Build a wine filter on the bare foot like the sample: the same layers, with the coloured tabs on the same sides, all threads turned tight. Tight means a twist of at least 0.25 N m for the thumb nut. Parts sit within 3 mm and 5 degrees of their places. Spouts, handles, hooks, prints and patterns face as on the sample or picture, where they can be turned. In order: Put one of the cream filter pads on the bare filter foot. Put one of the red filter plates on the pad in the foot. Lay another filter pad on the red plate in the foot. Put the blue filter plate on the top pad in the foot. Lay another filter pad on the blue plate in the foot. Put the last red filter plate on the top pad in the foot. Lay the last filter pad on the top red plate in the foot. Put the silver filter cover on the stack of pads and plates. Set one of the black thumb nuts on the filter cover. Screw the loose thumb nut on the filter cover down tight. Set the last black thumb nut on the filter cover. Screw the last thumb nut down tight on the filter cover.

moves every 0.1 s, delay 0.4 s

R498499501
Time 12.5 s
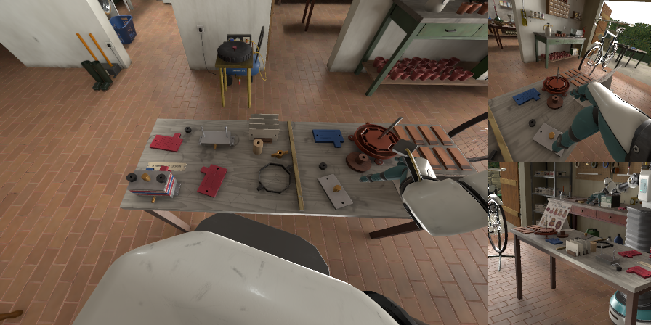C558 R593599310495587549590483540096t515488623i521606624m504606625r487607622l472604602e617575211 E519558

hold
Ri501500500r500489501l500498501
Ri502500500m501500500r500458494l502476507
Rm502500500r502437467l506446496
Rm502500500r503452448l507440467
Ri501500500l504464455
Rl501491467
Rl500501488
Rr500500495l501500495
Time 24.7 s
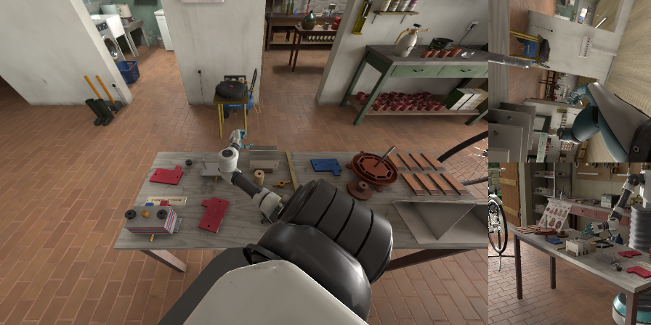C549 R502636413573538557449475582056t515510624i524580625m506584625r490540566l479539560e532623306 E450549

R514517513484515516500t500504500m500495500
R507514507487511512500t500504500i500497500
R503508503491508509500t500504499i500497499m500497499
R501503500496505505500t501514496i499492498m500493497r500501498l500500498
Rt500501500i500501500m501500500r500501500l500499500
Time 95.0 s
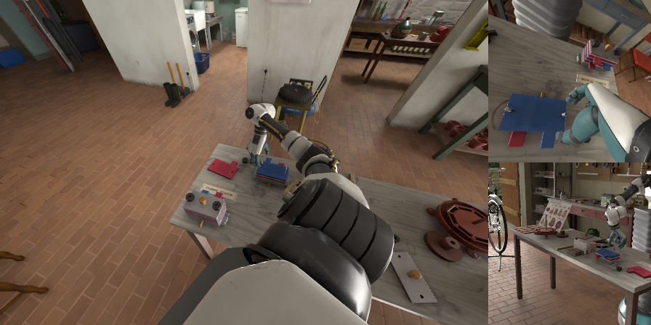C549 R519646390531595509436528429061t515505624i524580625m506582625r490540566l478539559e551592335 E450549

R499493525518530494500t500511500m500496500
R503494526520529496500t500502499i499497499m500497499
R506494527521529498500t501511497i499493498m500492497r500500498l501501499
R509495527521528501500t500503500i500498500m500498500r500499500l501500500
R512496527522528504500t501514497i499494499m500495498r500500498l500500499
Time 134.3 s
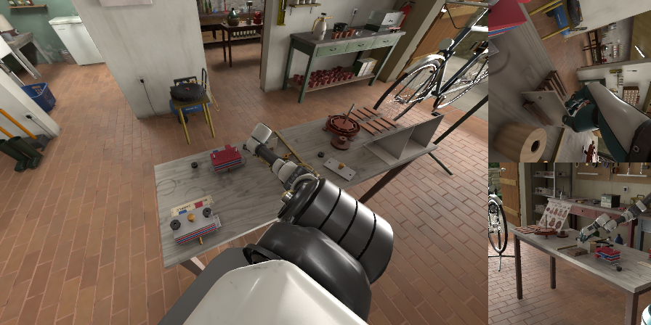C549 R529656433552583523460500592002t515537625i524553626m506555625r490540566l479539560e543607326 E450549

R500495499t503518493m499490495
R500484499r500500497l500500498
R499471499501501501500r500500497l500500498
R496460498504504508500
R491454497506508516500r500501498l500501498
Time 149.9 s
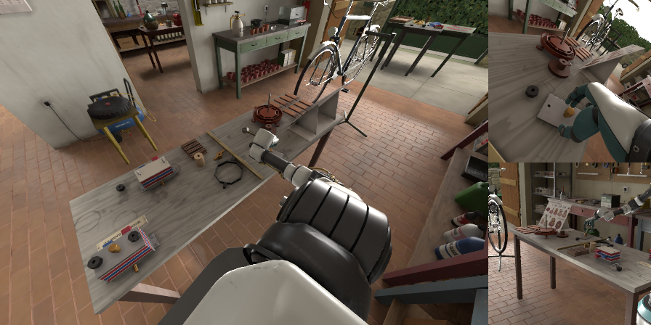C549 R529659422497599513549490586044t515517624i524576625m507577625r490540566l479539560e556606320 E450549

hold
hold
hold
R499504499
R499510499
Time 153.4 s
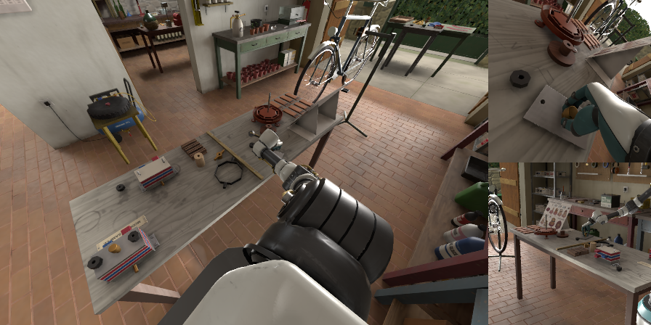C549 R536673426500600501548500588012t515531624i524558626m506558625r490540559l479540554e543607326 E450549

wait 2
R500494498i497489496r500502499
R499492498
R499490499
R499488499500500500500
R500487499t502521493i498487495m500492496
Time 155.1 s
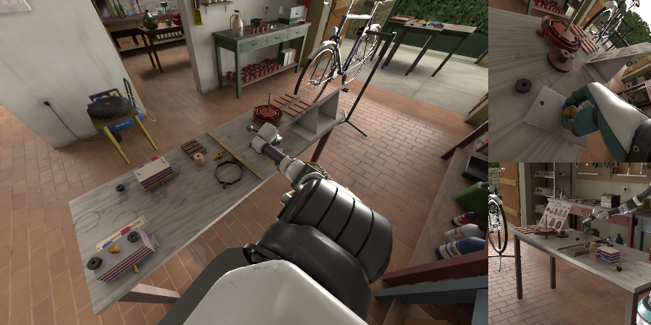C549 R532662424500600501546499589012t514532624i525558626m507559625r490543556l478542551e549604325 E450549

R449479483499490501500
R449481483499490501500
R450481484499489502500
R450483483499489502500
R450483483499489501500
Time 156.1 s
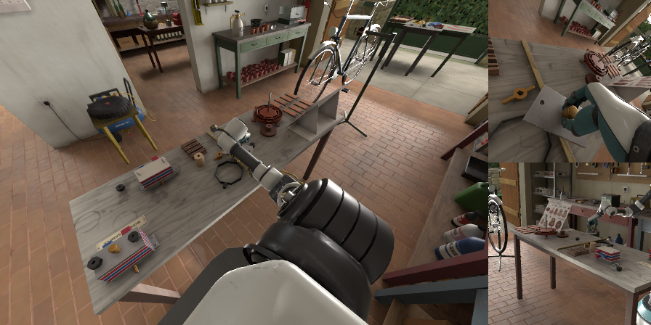C549 R488648410498600498517503598012t515532624i525558626m506558625r490543556l478542551e532613321 E450549

R449485484499488501500
R449486485500487501500
R449487485500487501500
R450487485500487500500
R450487484500487500500
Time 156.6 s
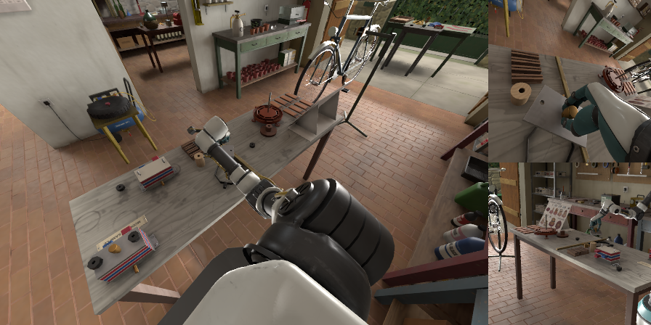C549 R467643404497600495499504600011t515532624i525558626m506558625r490543556l478542551e514616318 E450549

R450487484501487500500
R452487484501488500500
R457488486501489500500
R462488488501490500500
R470490490501492500500
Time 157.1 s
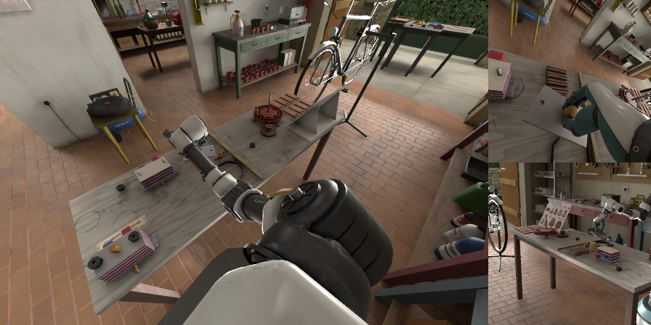C549 R441640397498600494476505597011t515532624i525558626m506558625r490543556l478542551e496613314 E450549

R475490491501494500500
R481491492501496500500
R485491493501497500500
R491492495i496486495
hold
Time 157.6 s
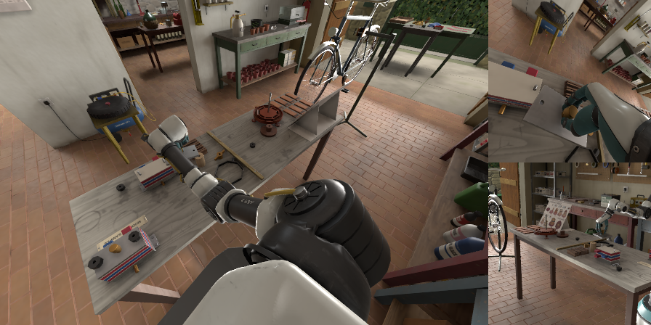C549 R424637392500600495461504592011t515532624i525558626m506558625r490543556l478542551e482608311 E450549

hold
hold
hold
hold
hold
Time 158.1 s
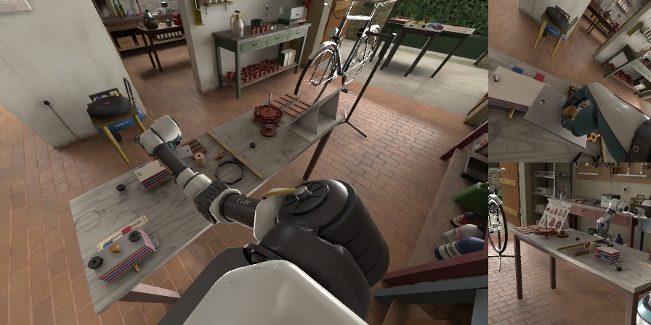C549 R417636390501600496457504590012t516532624i524559626m506558625r490543556l478542551e478605310 E450549

R501495498
hold
hold
hold
B500499501
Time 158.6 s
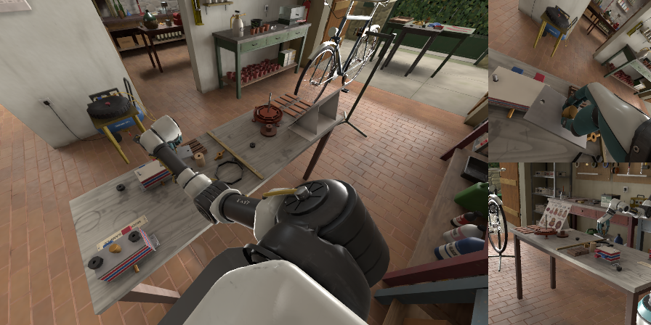C549 R417636390500600496457504590012t516532624i524559626m506558625r490543556l478542551e478606310 E450549

B503494511
B509485528
B515476544
B517473549
B515476543
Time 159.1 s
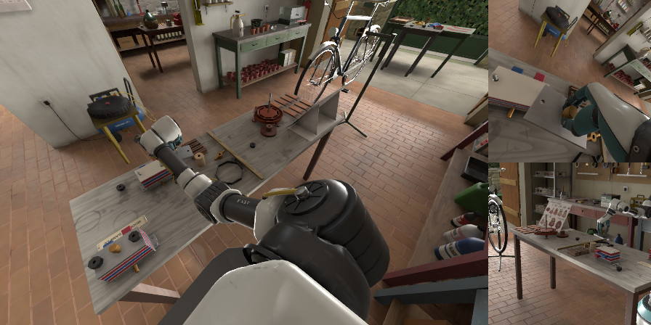C549 R417636390500600496457504590012t516532624i524559626m506558625r490543556l478542551e478606310 E450549

B509485526
hold
hold
hold
hold
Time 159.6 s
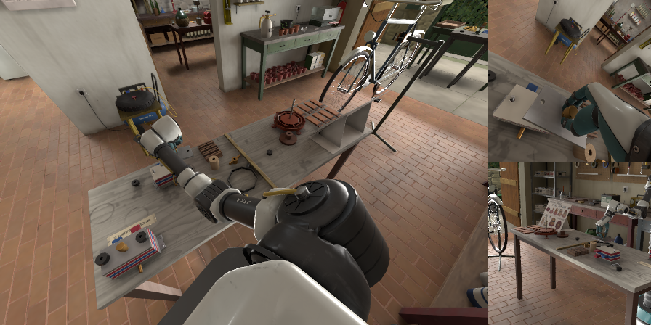C549 R417637390500600495457504590012t516532624i524559626m506558625r490543556l478542551e478605307 E450549

hold
hold
hold
hold
hold
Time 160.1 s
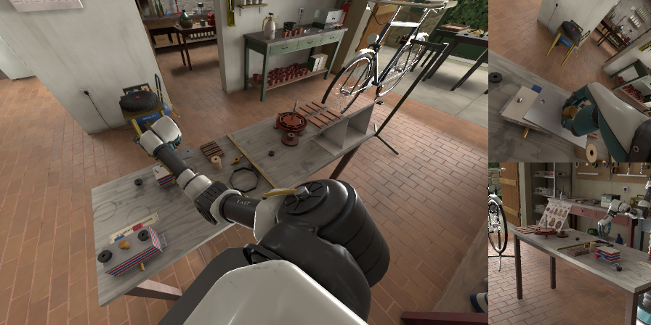C549 R417636390500600496457503590012t516532624i524559626m506558625r490543556l478542551e478606311 E450549

hold
hold
R496493497501500501500
R492492495503499502500
R485492492505498503500t501520493
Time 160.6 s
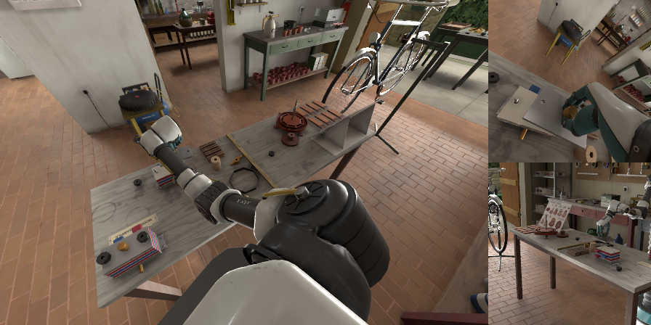C549 R417636390500600496457504590012t516532624i524559626m506558625r490543556l478542551e478606309 E450549

R481494490506497504500
R478497488506495503500
R480501487506494501500
R486504488503494498500
R491505490500496496500
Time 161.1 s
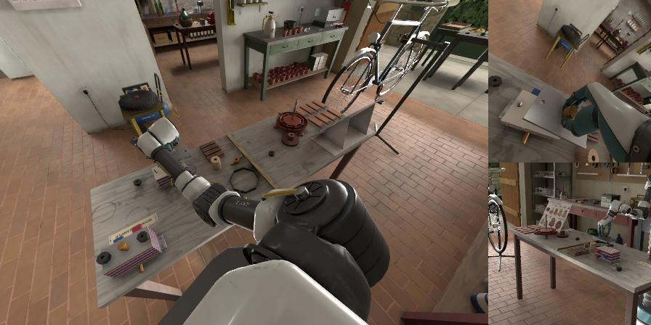C549 R414636388498600500456499590012t515532624i524559626m506558625r490543556l478542551e477606308 E450549

R496504494498498496500
R498503496
R500501498499499499500
R501498498
hold
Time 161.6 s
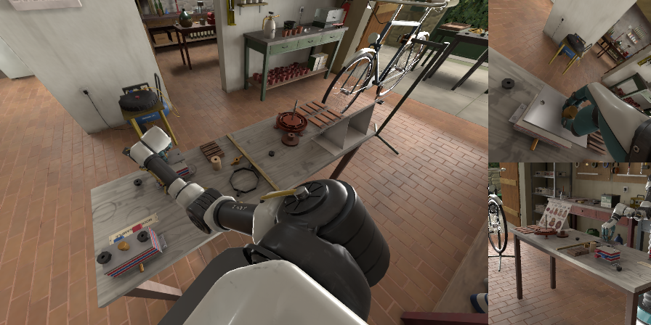C549 R406639384499600504449496586012t515532624i524559626m506558625r490543556l478542551e474606304 E450549

hold
hold
R500495498501501500500
R500497498502502500500
R499499497502503500500
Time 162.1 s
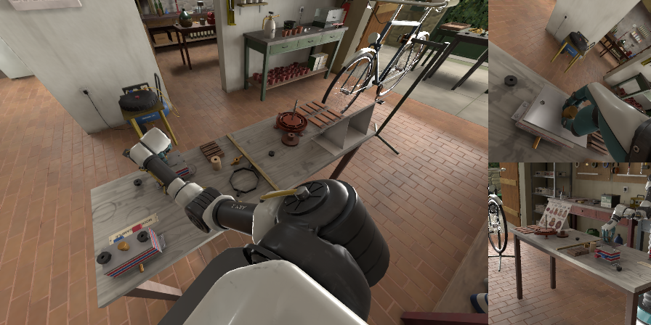C549 R406641384501600503448498585012t515532624i524559626m506558625r490543556l478542551e473605304 E450549

R500500497
R500499498
R501499499
R500499499
R500500498
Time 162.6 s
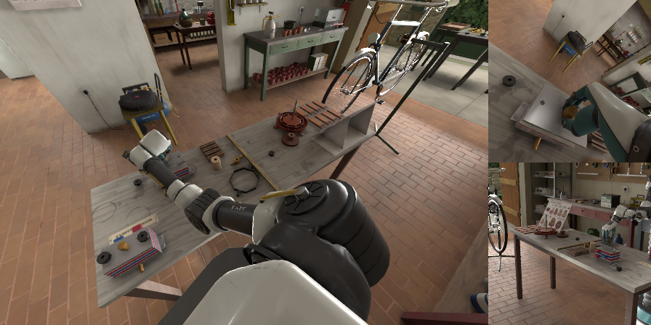C549 R406643384501600504450497587012t515532624i524559626m506558625r490543556l478542551e473606303 E450549

R500500498t503520494i497485494
R500501498
R500500498
R501500498
R501500499
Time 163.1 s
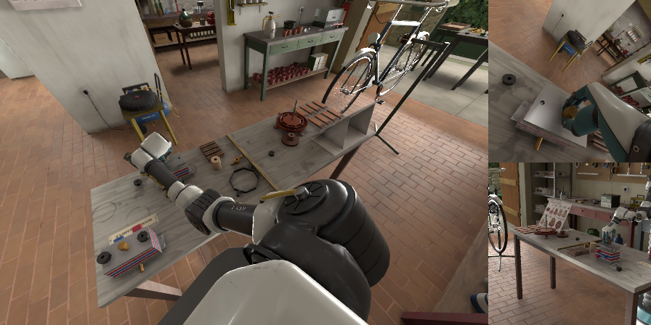C549 R406645384501600504451497587012t515532624i524559626m506558625r490543556l478542551e473606303 E450549

R501500499
R500500498
R500500498
R500500498
R500500498
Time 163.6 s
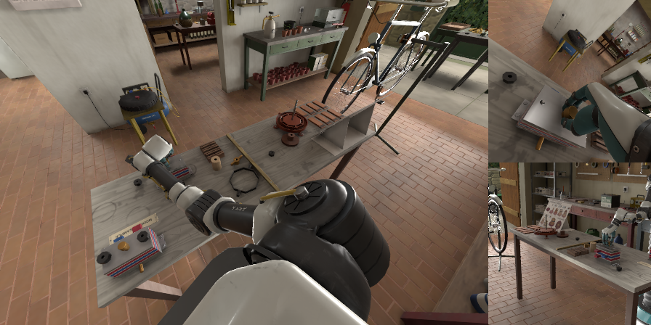C549 R406648384501600505451496587012t515532625i524558626m506558625r490543556l478542551e474607303 E450549

R500499498
hold
hold
R500495499
hold
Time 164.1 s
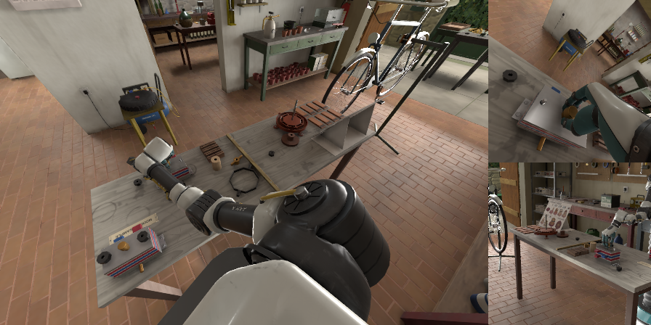C549 R406650384501600505451496587012t515532625i524558626m506558625r490543556l478542551e474607303 E450549

hold
hold
R501494498500500500500
hold
hold
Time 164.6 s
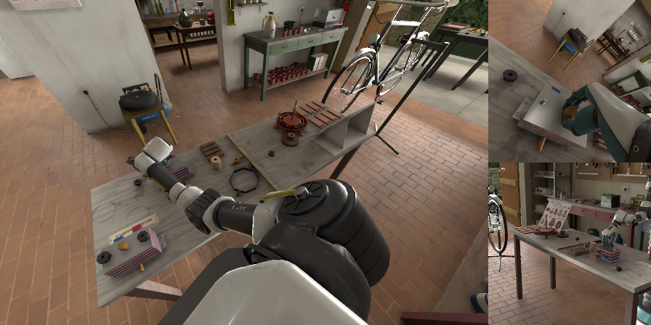C549 R406650384501600504451497587012t515532625i524558626m506558626r490543556l478542551e473606303 E450549

hold
hold
R501494498500500500500
hold
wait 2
R500498498t502511497i498492497m500495498
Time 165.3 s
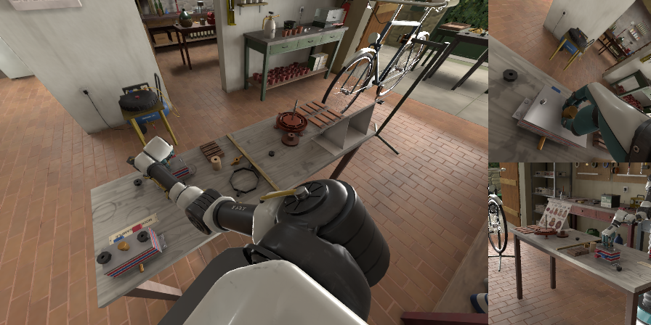C549 R406650384502600503451498587012t515532625i524559626m506558626r490543556l478542551e474606303 E450549

R500500498501500501500t500501500i500499500m500499500
R500501498t500498500i500502500m500502500
R501501498501500501500t500496500i500504500m500504500
Rt500491500i500510499m500510499r500499502l500499501
R500501499t500481500i501517499m500519499r500498504
Rt500481499i499514499m500515499r500497505l501498505
Rt500484499i499506500m500507500r500499506l501499504
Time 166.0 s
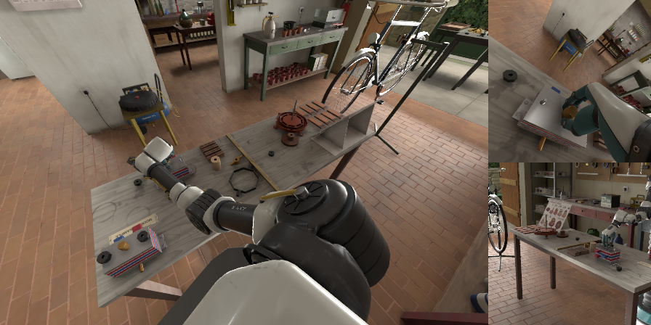C549 R406650384501600504451497587015t515531625i525561626m506560626r490543556l478542551e473606304 E450549

Rm500500501r500500504
Rm500499500r500501503l500500502
Rt501498500m500499500r500500502
R501500498t501500500r500500502l500500502
R501498498t501501500
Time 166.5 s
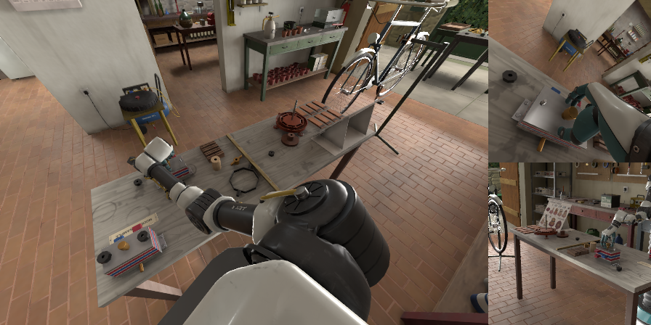C549 R405651384500600504451496587051t515511624i524577625m506578625r490541562l479539556e473606304 E450549

R501496498t500502501r500499501l500500502
R500491498t500503501
R500485498t500506501l501500501
R500481498t500506500
R500479498
R500482499
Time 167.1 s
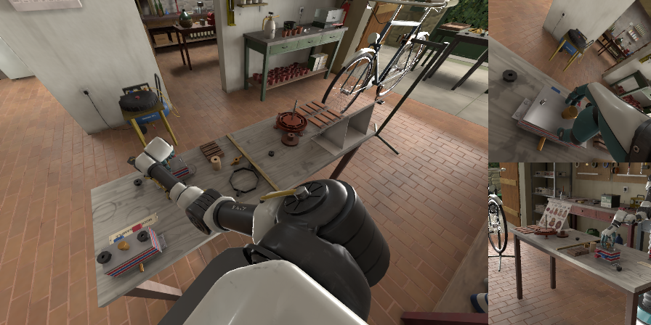C549 R406650384500600504451497587051t515511624i524577626m506577625r490540566l478539559e473606304 E450549

R500487499
hold
hold
hold
hold
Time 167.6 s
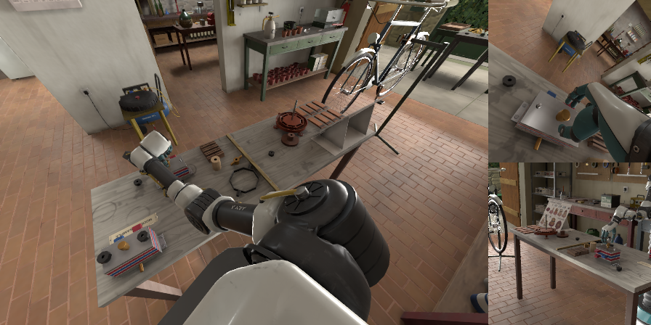C549 R406643384500600504451496587045t516517624i524577626m506577625r490540566l479539559e473606304 E450549

R503494499502501502500
R507491500504503504500t499496500i500504500m500504500
R519490504506505508500
R532493509508507511500
R545498513510508513500t500499500
R552501515510509512500
R556504516509509510500
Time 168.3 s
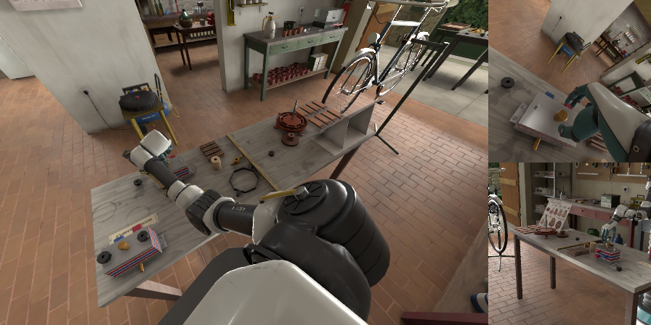C549 R407641384498600506452494587046t515516624i524577626m506578625r490540566l479539559e474607303 E450549

R557505517509510509500
R556507516508511508500
R557507516507511507500
R557507516506511505500
R558507516505512504500
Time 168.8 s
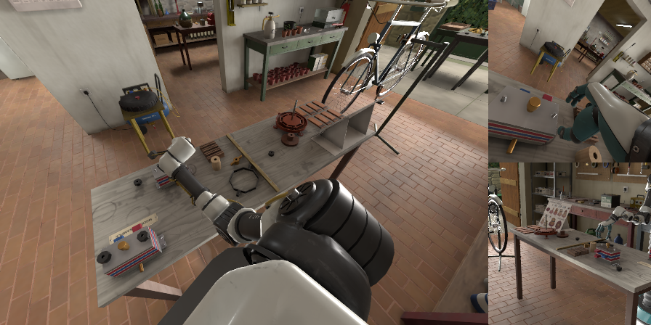C549 R426640392482596522467473590052t515513624i524580626m506581625r490540566l479539559e493620300 E450549

R557508515504513503500
R557508515503513502500
R557508515502513500500
R557508515500513499500
R557508515498513499500
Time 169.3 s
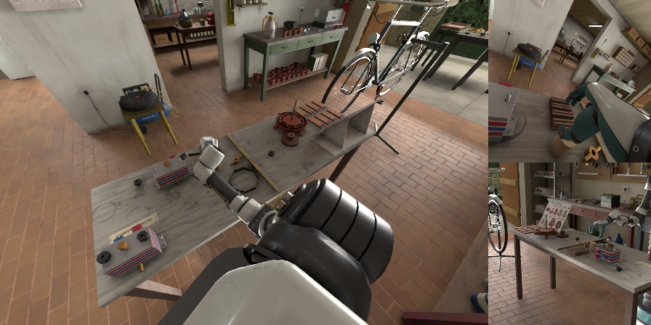C549 R452644400477591536486461591052t515513624i524580626m506581625r490540566l479539559e518626301 E450549

R557509516497512498500
R556508516496511497500
R556509516494511497500
R556509517492511497500
R556510517491511497500
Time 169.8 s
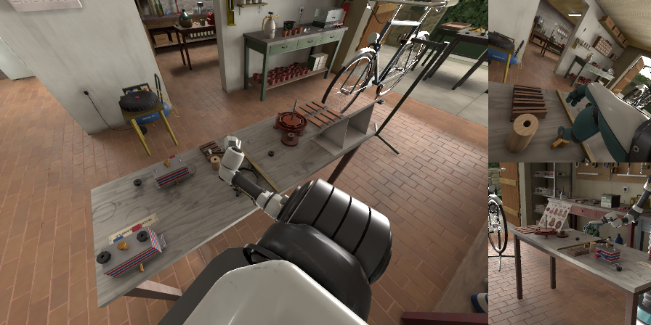C549 R477648407483590541504459591052t515513624i524580626m506581625r490540566l479539559e538622305 E450549

R555510518490509497500
R555511518488509497500
R554512518487508497500
R552514517486507498500
R544515515486506499500
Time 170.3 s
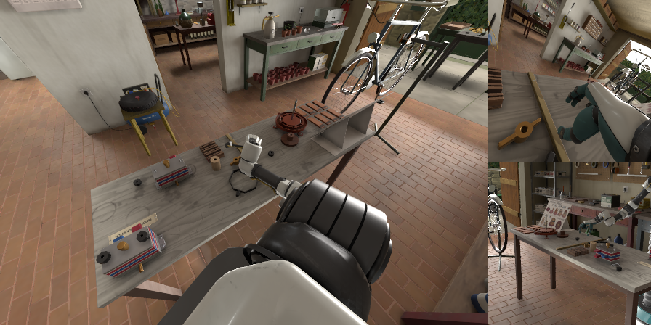C549 R506654416494594534521468593052t515513624i524580626m506581625r490540566l479539559e553613312 E450549

R535515513486505500500
R523513509488504500500
R513510505491503500500
R504505501495502500500
hold
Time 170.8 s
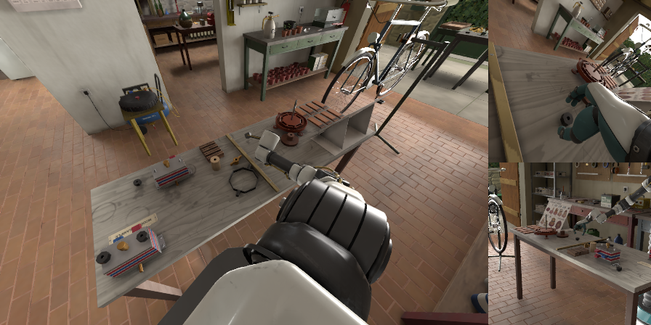C549 R531661423500599513531487594052t515513624i524580626m506581625r490540566l479539559e559603321 E450549

hold
hold
hold
hold
hold
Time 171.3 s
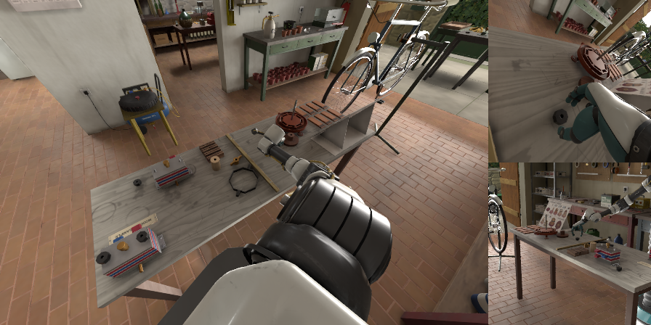C549 R538666426500600500536500593052t515513624i524580626m506581625r490540566l479539559e553603325 E450549

R498499500
hold
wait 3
R500499498
R500501498
R500503499
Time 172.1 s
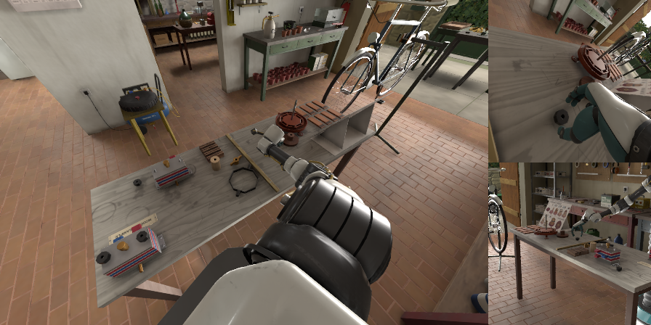C549 R537666426500600500536500593052t515513624i524580626m506581625r490540566l479539559e552603325 E450549

R500504499
R500504499
R499504498
R499504498
R499505499
R500504499t500503500i500498500m500498500
R500504499t501509499i499496499m500496499r500500499l500500499
